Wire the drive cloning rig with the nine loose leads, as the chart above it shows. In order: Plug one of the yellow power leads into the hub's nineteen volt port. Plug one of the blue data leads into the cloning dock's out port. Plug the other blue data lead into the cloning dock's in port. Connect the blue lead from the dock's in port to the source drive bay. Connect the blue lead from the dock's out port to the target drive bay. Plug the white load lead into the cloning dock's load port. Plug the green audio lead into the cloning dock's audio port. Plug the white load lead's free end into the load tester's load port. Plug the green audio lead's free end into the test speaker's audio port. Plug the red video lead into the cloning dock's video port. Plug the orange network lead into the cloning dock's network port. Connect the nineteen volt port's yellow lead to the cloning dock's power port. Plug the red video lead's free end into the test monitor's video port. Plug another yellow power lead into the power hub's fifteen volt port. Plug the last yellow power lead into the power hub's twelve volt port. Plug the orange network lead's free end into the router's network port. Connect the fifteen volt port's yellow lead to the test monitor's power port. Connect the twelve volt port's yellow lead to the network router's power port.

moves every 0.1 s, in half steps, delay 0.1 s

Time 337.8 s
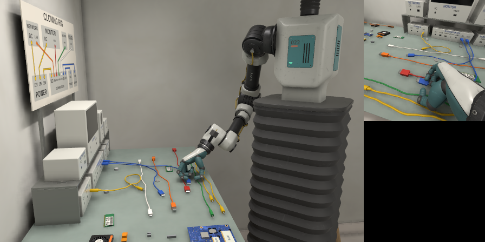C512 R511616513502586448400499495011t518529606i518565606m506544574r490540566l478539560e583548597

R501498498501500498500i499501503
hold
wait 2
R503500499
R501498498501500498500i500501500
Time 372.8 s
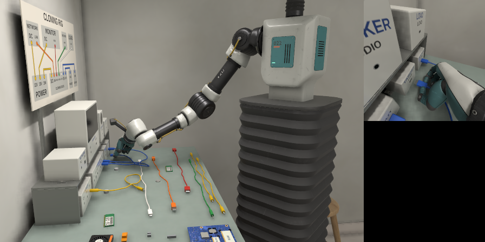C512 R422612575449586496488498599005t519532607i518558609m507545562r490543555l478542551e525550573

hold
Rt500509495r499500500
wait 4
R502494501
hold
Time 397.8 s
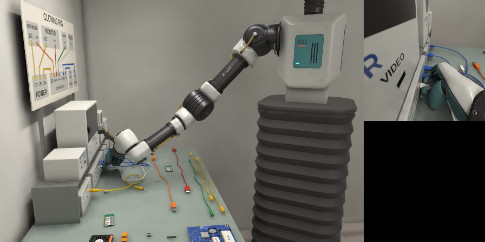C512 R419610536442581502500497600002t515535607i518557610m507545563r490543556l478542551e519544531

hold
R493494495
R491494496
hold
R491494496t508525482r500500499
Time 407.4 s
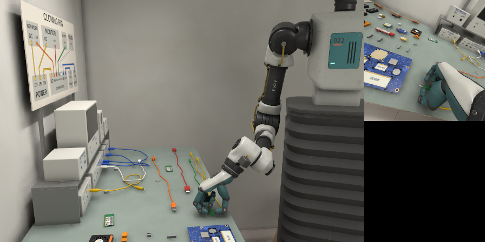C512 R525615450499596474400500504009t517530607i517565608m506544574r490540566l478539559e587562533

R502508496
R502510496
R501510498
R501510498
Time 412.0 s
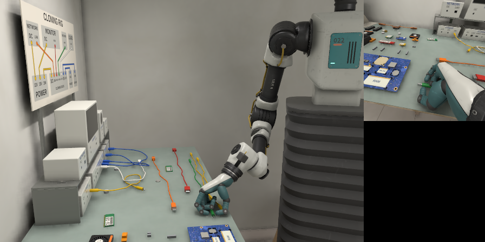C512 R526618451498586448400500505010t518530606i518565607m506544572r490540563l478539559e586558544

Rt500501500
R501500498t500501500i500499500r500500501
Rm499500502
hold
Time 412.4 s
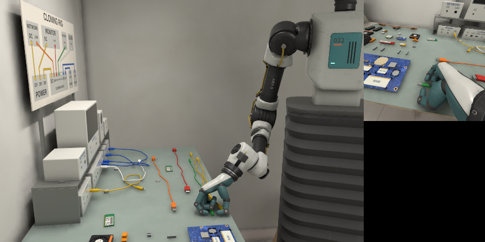C512 R526618451498586448400500505011t517528607i517566608m506544573r490540565l478539560e586558545

hold
R500500504500494500500m500500502
R501502509500486500500
R501504513500482500500
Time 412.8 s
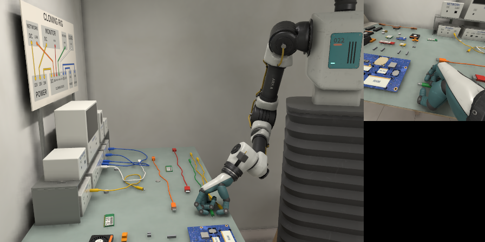C512 R526618451498586448400500503011t517529607i517565608m506543574r490540566l478539560e586558545

R499502513500482500500
R501502509
R500502504500496500500
Rm500501500
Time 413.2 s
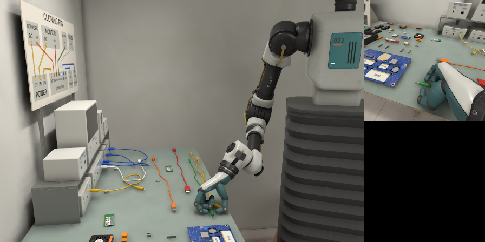C512 R526618454504586448400500493010t518529606i518565607m506543575r490540566l478539560e582555550

Rt499505500i500496501m500500499
hold
R502502501i500495500
Ri501494500
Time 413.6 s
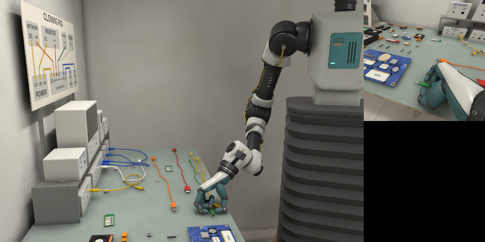C512 R525618454504585448400500493007t518532607i518564608m506543574r490540566l478539560e582555550

hold
Rt500501500i501495500
Rt500497500i501495500
Ri500495500
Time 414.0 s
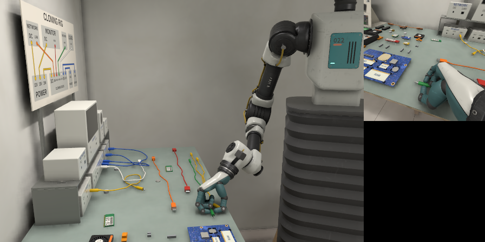C512 R526618454504585448400500493002t518534606i519559608m506543574r490540566l478539560e582555550

Ri500495500
Rt500502500i500498499
Rt500507498i501495497m500500498r500501498l501500498
Rt500510496i501492495m500500497r500500497l501500497
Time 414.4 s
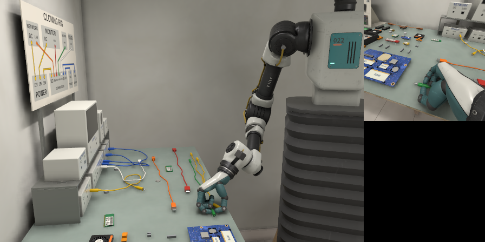C512 R525618454504585448400500493002t518532606i519555608m506543574r490540566l478539560e582555550

Rt500510495i501492495m500500497
Rm500500497r500500497l501500497
Rm500500497r500500497
Rm500500497l500500498
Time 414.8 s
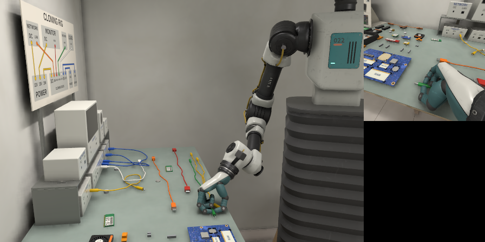C512 R526618454504585448400500493000t518535606i519554607m506543571r491540562l479539557e582555550

Rm500500497r500500497l500500498
hold
R501494498t501510495i502490495m500500497r499501497l500501498
R500484500t501511495m500500497l500501498
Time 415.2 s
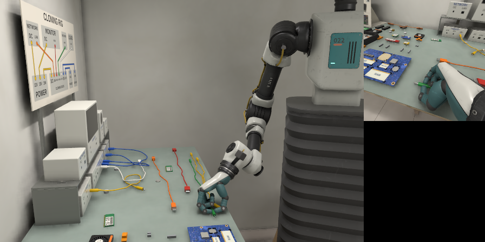C512 R526618454504585448400500493000t518535606i519554607m506543567r491540559l479539554e582555550

R497472503500502500500t501509496i502492495
R491464507500506500500t500506497i501495496m500501498r500501499l500501498
R481454520501514503500t500504498i501496497
R470442535501522503500i500495497m500501499r500502499l500501499
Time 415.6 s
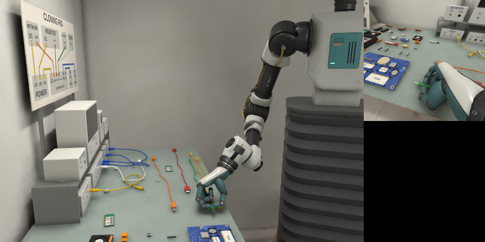C512 R524613455503585448400501495000t518535606i519554608m506544564r490541557l478541551e581554552

R461432546501528503500m500501499
R458428547501530503500t500506497
R462434543501528503500i501493496
R471450531501522503500t501508496
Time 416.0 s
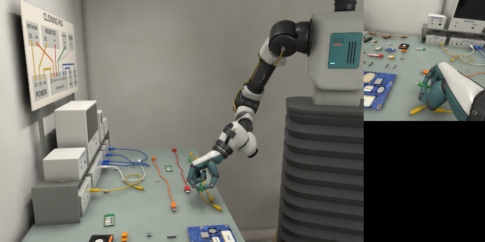C512 R516600464492586449401499513000t518535606i519554608m506545562r490542556l478542551e571547560

R483468519501514503500t501509496i502491495
Rt501510495i502490494
Rt500507497i501493496
Rt500504498i499495497r500501499
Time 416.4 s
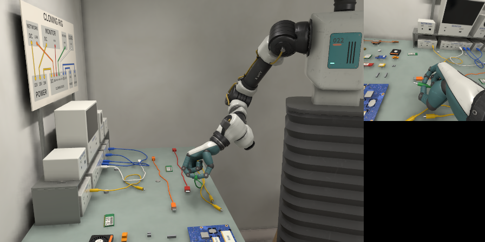C512 R513595468487586450402498521000t518535606i521554608m506545562r490542556l478542551e564541563

hold
hold
B499497499
B498491497
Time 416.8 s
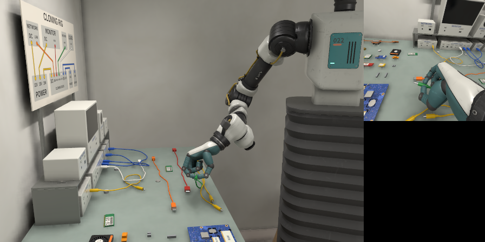C512 R513595468487586450402498522000t518535606i519554608m506545562r490543555l478542551e564541563

B497482495
B495474492
B493468490
B492463489
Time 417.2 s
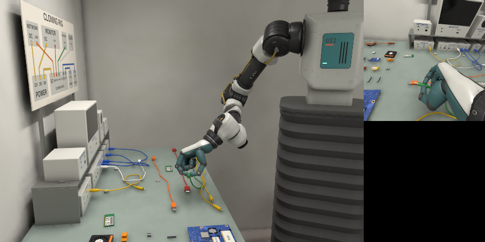C512 R505595474486586451403497523000t518535606i519554608m506545562r490543555l478542551e559541567

B492461488
B492462488
B492465489
B493468490
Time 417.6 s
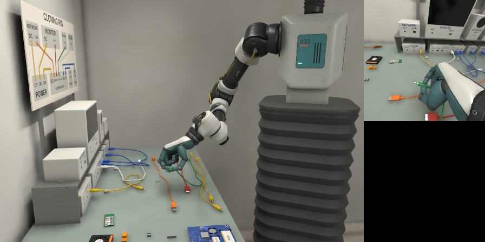C512 R490595488484586451404498526000t518535606i519554608m506545562r490543555l478542551e548541578

B495475492
B497482495
B498491498
hold
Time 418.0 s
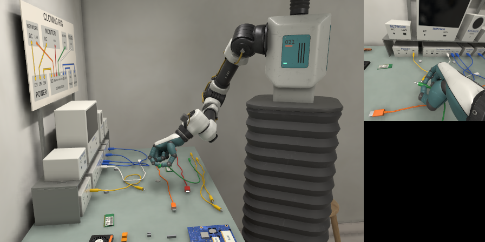C512 R481595496483586451404498528000t518535606i519554608m506545562r490543555l478542551e540541586

R504496495500502500500
hold
hold
hold
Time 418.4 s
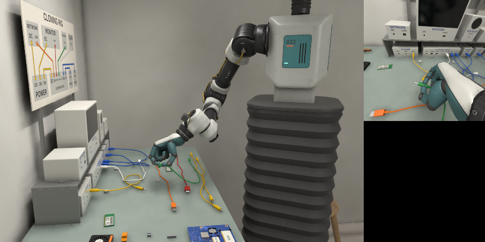C512 R482595495483586451404498529000t518535606i519554608m506545562r490543555l478542551e540542586

R499496502500508500500
R503490503501518503500
R507486505501530503500
R509484508503540503500
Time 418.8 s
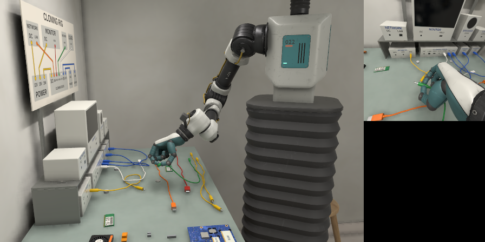C512 R481594496479585453407497536000t518535606i519554608m506545562r490543555l478542551e542543585

R508482512503546503500
R504482515505550504500t501505498i501495497
R494486519505552504500t501506497i501494496
R483494525505554504500t501507497i502493496
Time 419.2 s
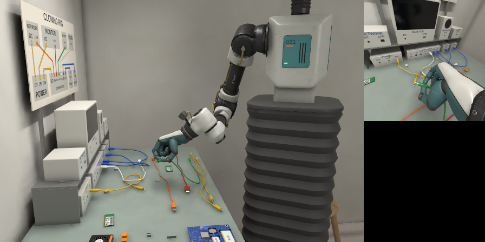C512 R482591500464586463422494563000t518535606i519554608m506545562r490543555l478542551e551552576

R465504537505552504500t501509496i502492495
R445514548505550504500t501510495i502491494
R428522556506544502500t501508496i501492495
R418526559504540502500t501510495i500491494
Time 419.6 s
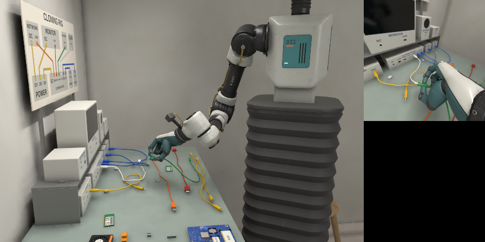C512 R473593508451585480448491585000t518535607i522554608m506545562r490543555l478542551e547556568

R416530560504536502500t501511494i498490493
R414530559504536502500i497490493
R416530558504534500500t503513493i496490494
R416530553504532500500t503512494
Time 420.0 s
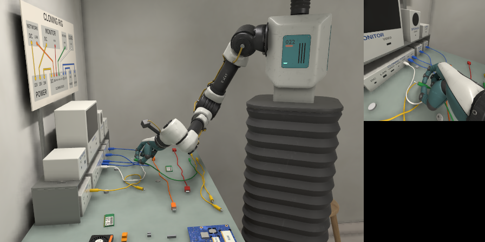C512 R456599521448585494471488595000t517535606i520554608m506545562r490543555l478542551e531551567

R425528542504524500500
R436524527503518499500
R446520514502510496500
R449520507502508496500
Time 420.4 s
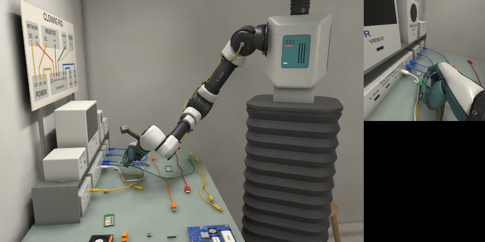C512 R442605529448585504486487598000t518535606i521554609m506545562r490543555l478542551e522549561

R450520500502504496500
R452520495502502496500
R457518493502500496500
R466514494502500496500
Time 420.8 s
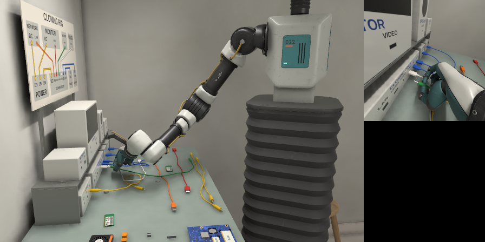C512 R432610529451587507488486598000t518535606i521554609m506545562r490543555l478542551e518549552

R482506497
Rt503510495i500489493
Rt502506497i499493495
Rt502505498i500494496
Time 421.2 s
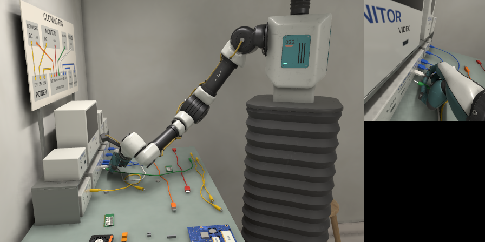C512 R428612529452587507488486598000t518535606i520554608m506545562r490543555l478542551e516550546

hold
Ri501495497
Ri500494496
hold
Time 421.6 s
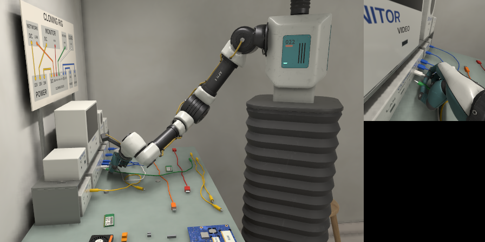C512 R428612529452587507488486598000t519535607i519554608m506545562r490543555l478542551e516550546

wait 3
R502496501
hold
R502494501
hold
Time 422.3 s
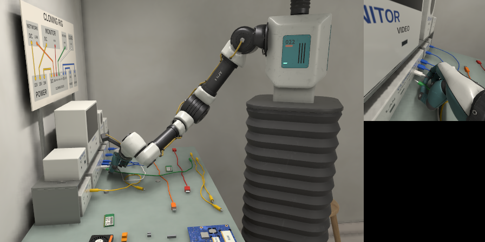C512 R428612529452587507488486598000t519535607i519554608m506545562r490543555l478542551e516550546

hold
hold
R501498498
R496500498498498499500
R494502498
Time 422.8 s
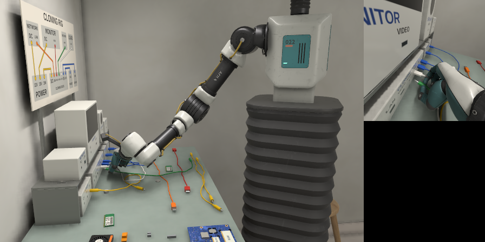C512 R428612529452587507488486598000t519535607i519554608m506545562r490543555l478542551e516550546

R492502499501498498500
R493502497501498498500
R493502497501496498500t499506497i501494497
R493502497
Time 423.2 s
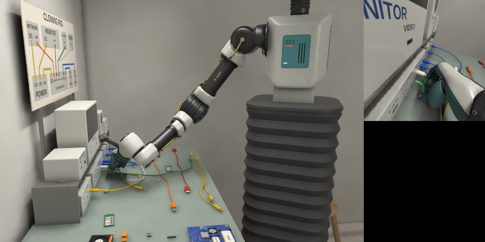C512 R426613529453588506486486598000t519535607i519554608m506545562r490543555l478542551e516549545

R492500499
R492498499
R492496499
R492496499
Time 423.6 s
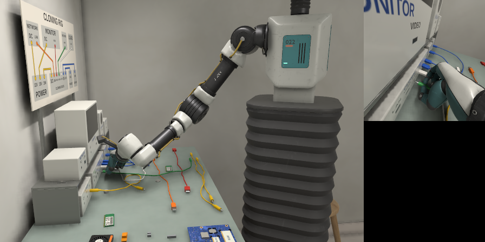C512 R425614528453588506485486598000t518535607i519554609m506545562r490543555l478542551e515549543

Rt501508496i502493495
Rt501509496i502492495
Rt501510495i502491494
Rt501511494i501490494
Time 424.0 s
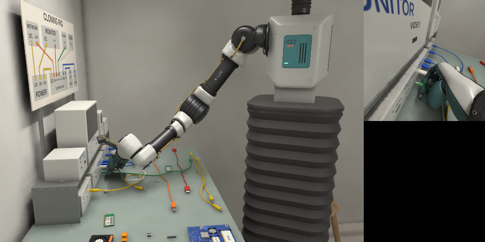C512 R425614528453588506486486598000t518535607i520553608m506545562r490543555l478542551e515549542

R500498500500500500500t501513493i501490493
R497496501500498500500i501490493
hold
hold
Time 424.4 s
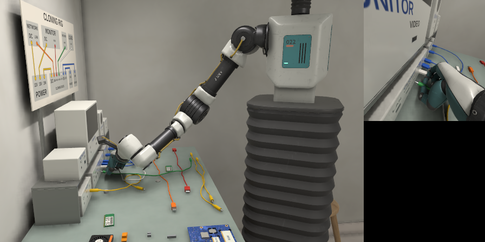C512 R425614528453588506486486598000t518535607i519553608m506545562r490543555l478542551e515550541

hold
hold
hold
R501492503498498504500t501509495i502491494
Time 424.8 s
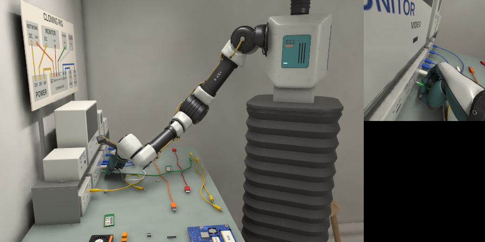C512 R425614528453588506486486598000t518535607i519553609m506545562r490543555l478542551e515550542

R501490503498496506500t500506497i501494496
R499488502499496508500t500507497
R499488502498498510500t500508496i502492495
R499488502498498510500t500510496i502491494
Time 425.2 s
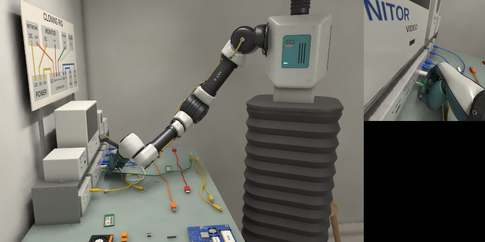C512 R425613528450586504485486598000t517534607i519553609m506545562r490543555l478542551e516549545

R497490501498498510500t500511495i502490493
R493488501500496511500t501512494
R497494503499498508500t501511495
R502494501499498506500t501509496i501491494
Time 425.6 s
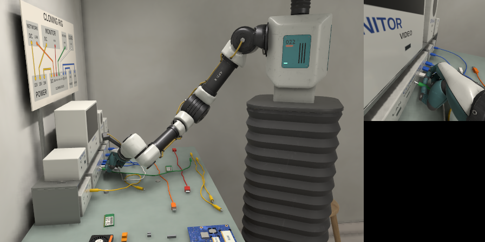C512 R424611529444583502484486598000t517535607i520553609m506545562r490543555l478542551e516550547

Rt501510495i501491493
Rt502512494i502489492
R501496498t501508496i501492494
Rt501506498i500494496
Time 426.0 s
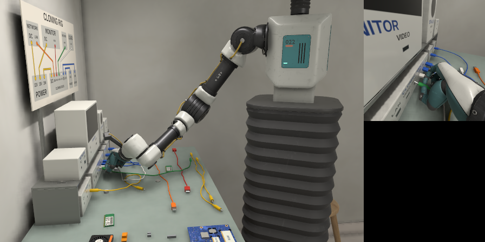C512 R424611529442582502484486598000t517535607i520553609m506545562r490543555l478542551e517550548

hold
Rt501506497i502493495
Rt501507497i502492495
Rt501508497i502492494
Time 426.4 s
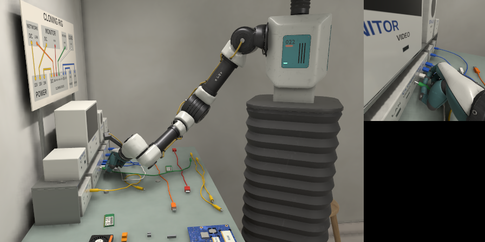C512 R424611529442582502484486598000t517535607i520554609m506545562r490543555l478542551e517550548

Rt500507497i500492495
R503496499t501507497i499493495
R507496499
R509496499
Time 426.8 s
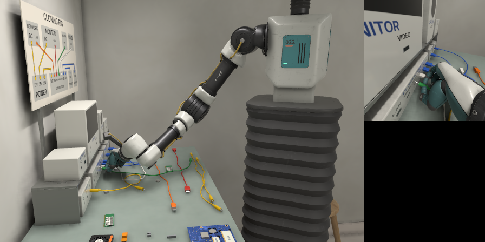C512 R424611529442582502484486598000t516535607i519554609m506545562r490543555l478542551e517550548

R509498499
R508498501
hold
hold
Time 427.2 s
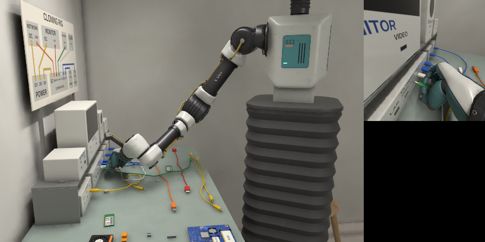C512 R425611529442582502484486598000t517535607i519554609m506545562r490543555l478542551e517550549

hold
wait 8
R503500499501502494500
R503504499502502486500
R503506499503504482500
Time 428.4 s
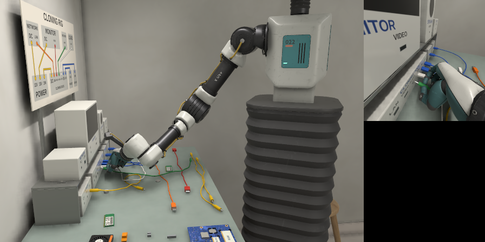C512 R425611529443582502484486598000t517535607i519554609m506545562r490543555l478542551e517550549

R504506502503504482500
R504504500503502488500
hold
hold
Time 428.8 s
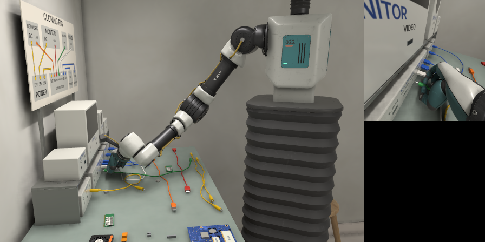C512 R426613529453588505485486598000t517535607i519553609m506545562r490543555l478542551e516549546

hold
R500496500t500507497i501492494
R498496499
R496496500
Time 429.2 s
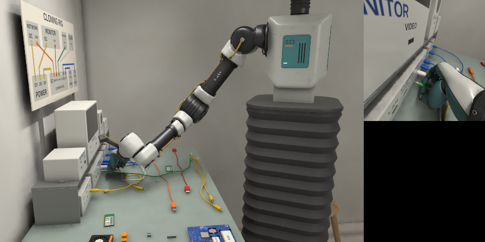C512 R426613529453588505484486598000t517535607i519553609m506545562r490543555l478542551e516549545

R494496499
R491498501
R489498500t501508496i502491493
R487498499t501510496i502490493
